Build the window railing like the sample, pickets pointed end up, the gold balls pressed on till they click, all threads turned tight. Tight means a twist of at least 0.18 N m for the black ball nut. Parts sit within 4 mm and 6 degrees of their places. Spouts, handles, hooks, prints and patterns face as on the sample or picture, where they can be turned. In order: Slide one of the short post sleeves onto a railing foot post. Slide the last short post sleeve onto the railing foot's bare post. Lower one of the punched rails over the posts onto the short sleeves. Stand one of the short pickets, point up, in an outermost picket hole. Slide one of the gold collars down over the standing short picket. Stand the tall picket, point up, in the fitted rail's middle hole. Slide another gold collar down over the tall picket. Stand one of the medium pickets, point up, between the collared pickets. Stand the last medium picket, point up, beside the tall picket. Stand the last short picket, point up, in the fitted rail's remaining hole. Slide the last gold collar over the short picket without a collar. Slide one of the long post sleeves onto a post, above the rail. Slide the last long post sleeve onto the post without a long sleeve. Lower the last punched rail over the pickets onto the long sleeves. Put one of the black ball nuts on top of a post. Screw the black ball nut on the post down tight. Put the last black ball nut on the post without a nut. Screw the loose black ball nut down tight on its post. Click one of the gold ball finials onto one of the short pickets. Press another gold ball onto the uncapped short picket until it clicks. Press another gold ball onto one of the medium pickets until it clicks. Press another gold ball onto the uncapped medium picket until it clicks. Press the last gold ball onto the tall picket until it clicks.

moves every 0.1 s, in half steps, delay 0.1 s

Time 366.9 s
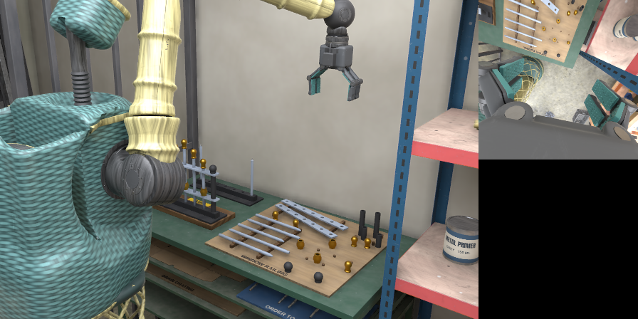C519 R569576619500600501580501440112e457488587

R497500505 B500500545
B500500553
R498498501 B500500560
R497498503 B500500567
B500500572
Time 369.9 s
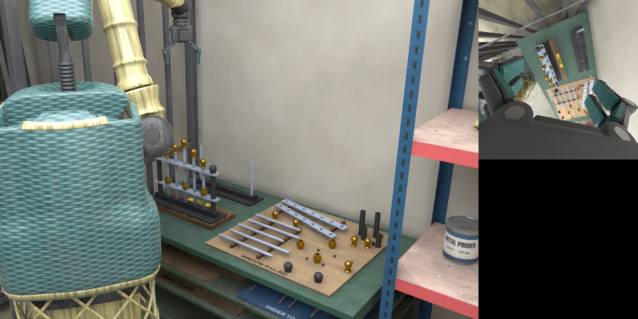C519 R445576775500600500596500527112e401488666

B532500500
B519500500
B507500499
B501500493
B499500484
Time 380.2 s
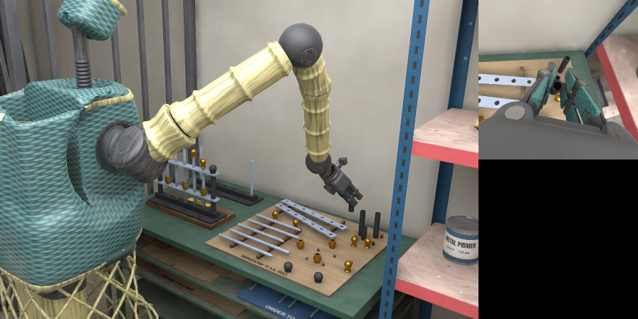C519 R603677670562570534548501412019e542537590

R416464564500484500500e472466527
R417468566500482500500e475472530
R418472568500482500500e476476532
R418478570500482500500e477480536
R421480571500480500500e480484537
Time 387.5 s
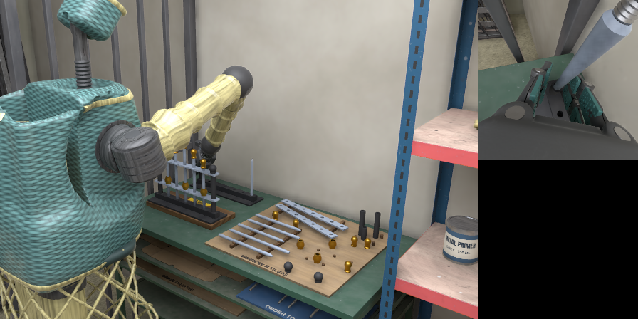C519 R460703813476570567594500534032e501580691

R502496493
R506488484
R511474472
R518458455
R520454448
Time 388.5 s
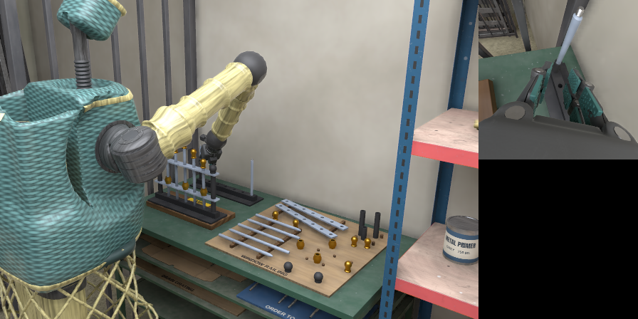C519 R470692793476571566594500534032e514565677

R564502419496502499500e557484440
R567504416493504498500e553482439
R568504418493504498500e547480439
R568506420496504499500e546482437
R572506419496506499500e544482435
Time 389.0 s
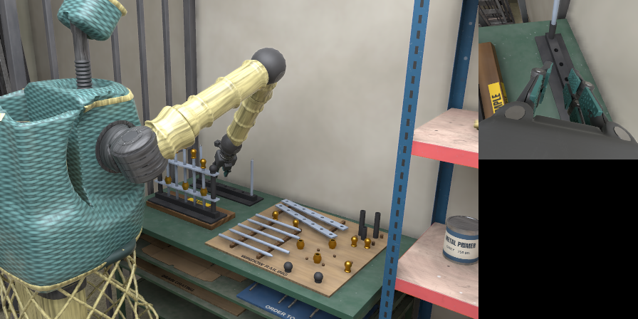C519 R488693771479574564595500531032e528561659

R572504419496508499500e539482434
R572504419495510497500e537484433
R573504421495510497500e535486434
R573504423496510499500
R573504423496512499500
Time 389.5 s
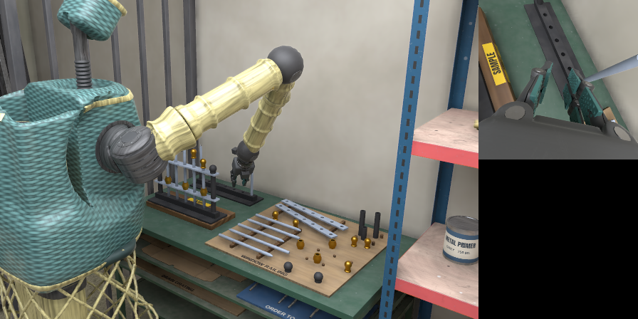C519 R508694748486576563598500522032e539557639

R574504424496514499500
R576504424496516499500
R578504423498518501500
R576504424498518501500
R576504426498520501500
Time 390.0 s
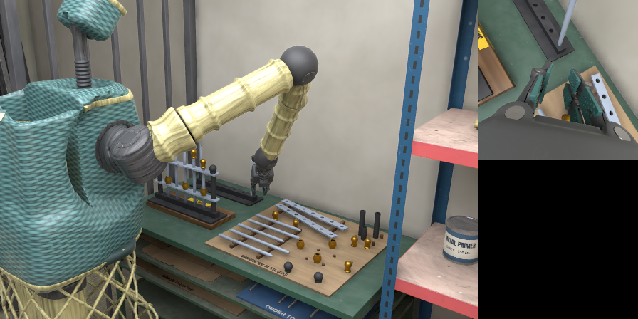C519 R527695729494577563600500508032e546555623

R579502427499522498500
R576504426499524498500
R576502426498524501500e515498429
R579502427498522501500e512498428
R581504427499522498500
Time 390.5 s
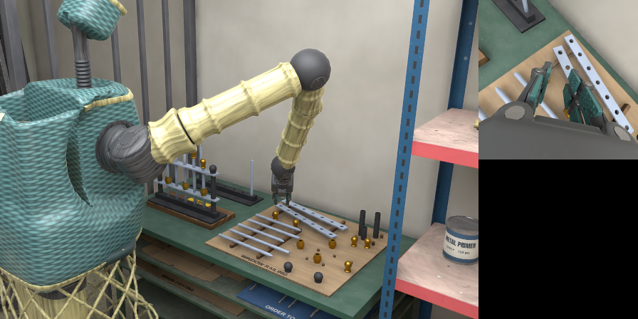C519 R548696708507578562599501487032e551555602

R581504427498522499500
R579502429498520501500
R580502431498516501500
R582504432496514499500
R585506436494514500500
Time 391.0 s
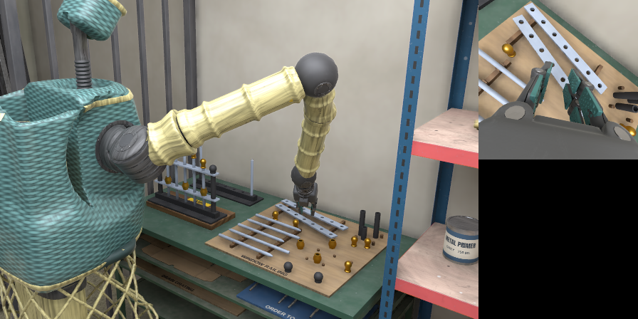C519 R570697687518579559595501470032e552555584

R589506441494512502500
R591506449494510502500
R597506453492508502500
R597506461490506503500
R597508474490504503500
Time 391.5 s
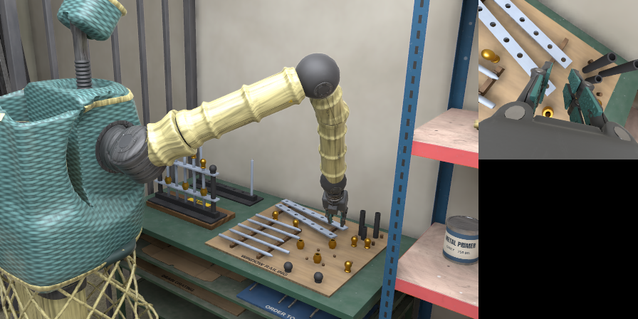C519 R599699671521583552592501461032e552554579

R587508485492502502500
R573506493494502502500
R554504499494502500500
R534502503
R516498504
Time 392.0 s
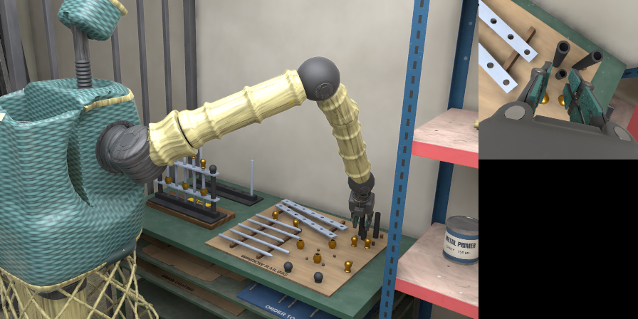C519 R616701668520586547592501460032e553557586

R504498501
R499500498500500500500
hold
hold
hold
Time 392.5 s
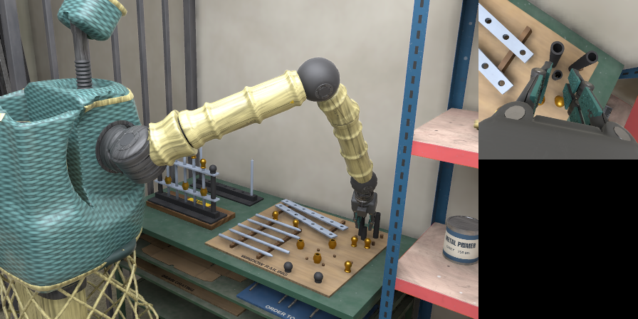C519 R618701669520586547592500460032e554558587

hold
R496496501
hold
hold
hold
R500512500
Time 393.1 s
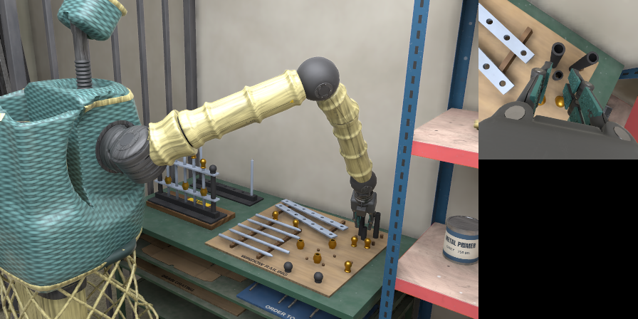C519 R617701669520586547592500460032e553558587

R500526500
R498540501
R499544502
R498538501
R498524501
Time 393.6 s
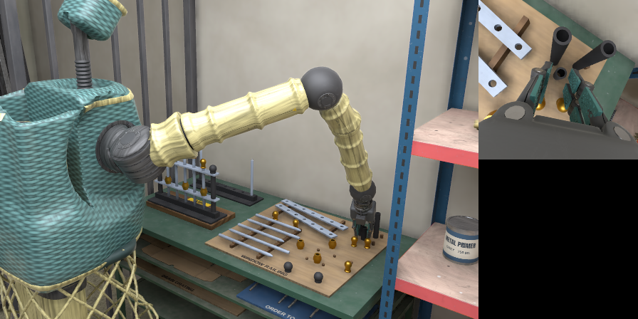C519 R617710669520586547592500460032e556564587

hold
hold
R498498501500502500468
hold
hold
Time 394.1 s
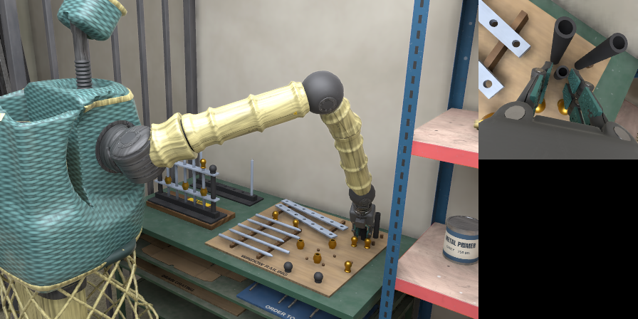C519 R617712669520586547591501459026e557567587

hold
hold
hold
R500488500
R500474500
R496466501
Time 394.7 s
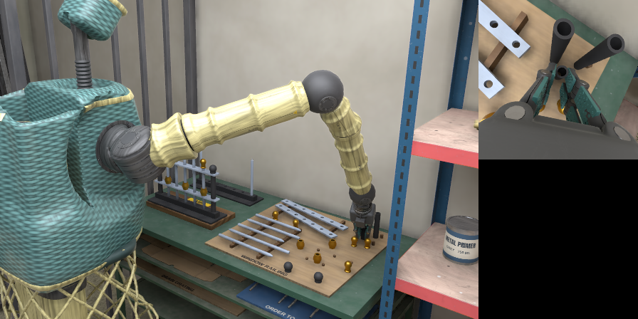C519 R618710668520586547591501459019e556565587

R492466500
R475466501503506497500
R456464500507514496500
R436456502513520494500
R420446511514524492500e482460453
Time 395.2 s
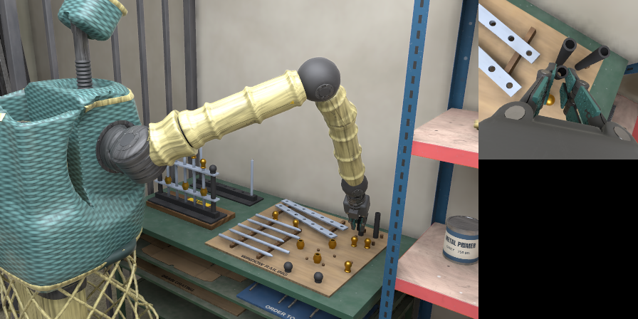C519 R611702669526584548588500453019e553558584

R412444519516528489500e482466459
R412448527516530489500
R414450541516528489500
R416454549513528488500
R419458557511528488500e497490547
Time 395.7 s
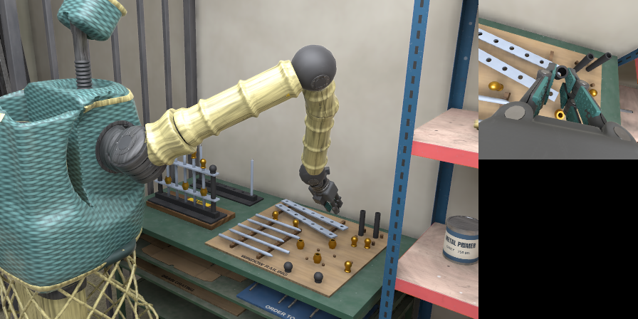C519 R585686678550571549570500429019e549548579

R423462564511526488500
R427464571507526490500
R430468574506526492500
R432470580503526495500e469480617
R434472580501524498500e462482615
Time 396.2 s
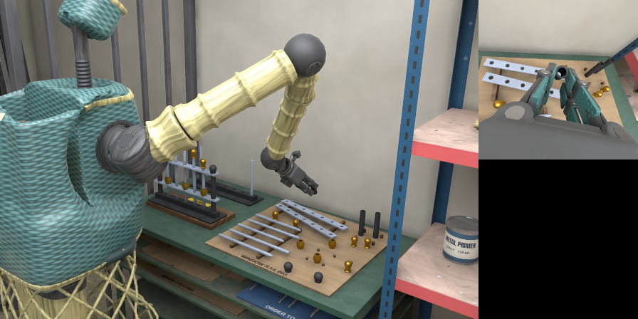C519 R566676697566564539550501413019e544543605

R436472581500524500500e454478615
R438472582499522502500
R437472583498522507500
R436472581498522509500
R434472580497522511500e453492576
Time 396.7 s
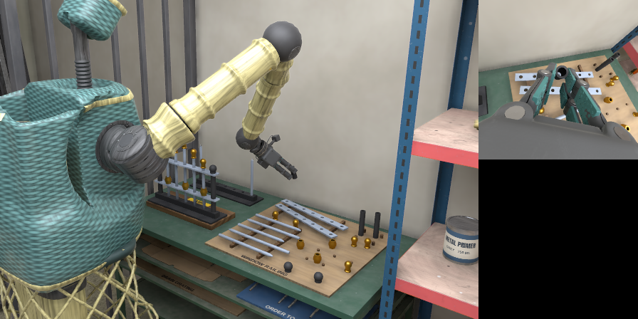C519 R550670718570567524532501405019e533538629

R434474580496522514500e461498566
R434476580496520516500e463504561
R433478578497518518500
R431478578499518519500
R432482580499516519500
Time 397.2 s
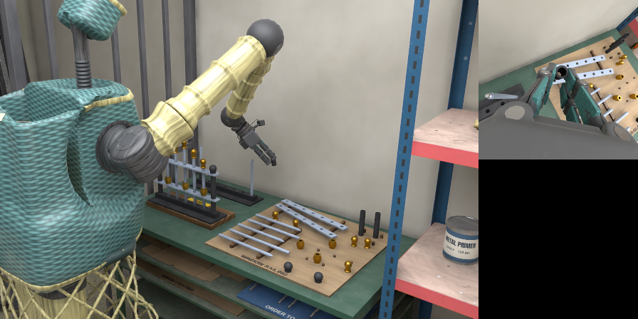C519 R532663739563577508512501401019e522538648

R435488579499514517500
R441492577500510515500
R451498568499506513500
R463500552501504510500
R475500536502504506500
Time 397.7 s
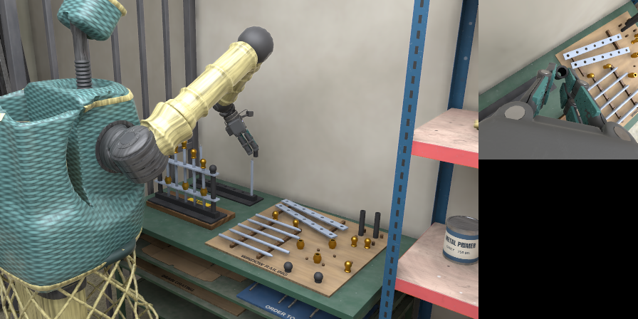C519 R516661760551586501502500400019e516545662

R485500521
R493500510501500502500
hold
hold
hold
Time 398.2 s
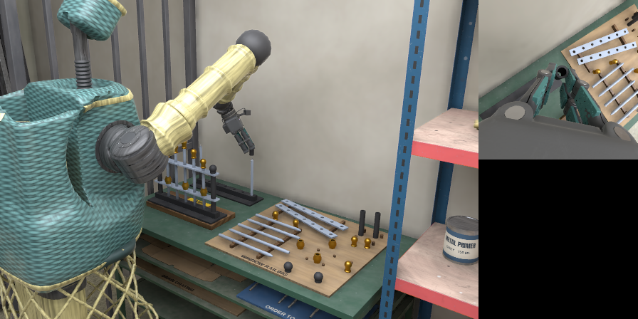C519 R514661764549587501500501400019e514548666

hold
hold
R500500500
R502500499
hold
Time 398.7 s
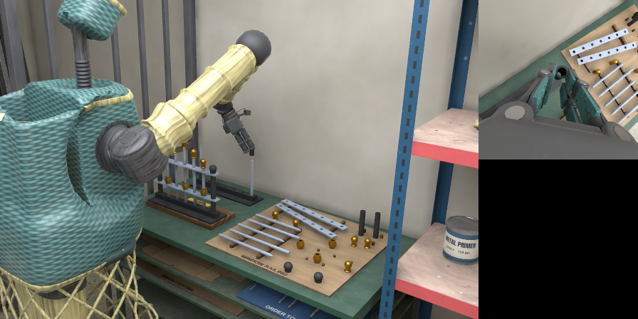C519 R514661764549587501500501400019e514548666

hold
hold
R499508498501500498500
R499516496
R499522498502500499500
R500522500
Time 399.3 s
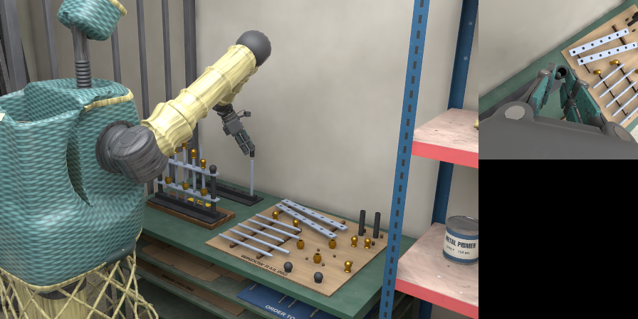C519 R514663764550587501500501400019e514548666

R500528500
R500534500
R500548500
R500562500
R500568500
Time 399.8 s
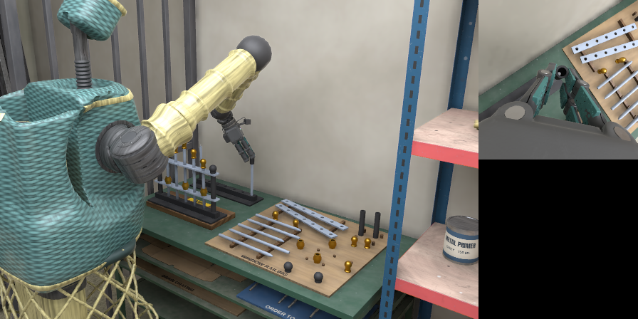C519 R514672764550587502500502400019e515554669

R498568501
R498568501
R499570498
R500568500
R500566500
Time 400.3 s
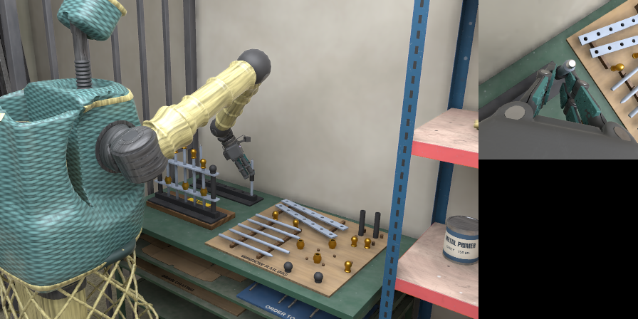C519 R514692764550587502500502400019e515565676

R498558501
R498546501
R499530498
R499516498
R499506498
